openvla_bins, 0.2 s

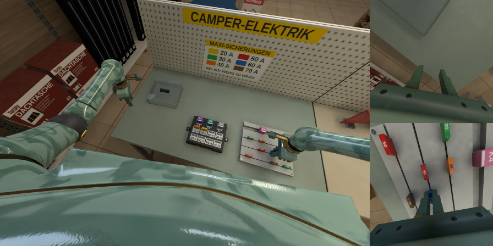R 439 151 660, -1 46 89, 30 -84 45, 8. L -300 -123 736, 0 47 88, 21 86 -46, 40. Base. Camera 686, 0 -47 -88

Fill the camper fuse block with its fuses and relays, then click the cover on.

127 123 120 128 128 128 0 128 128 128 128 128 128 93 128 128 128
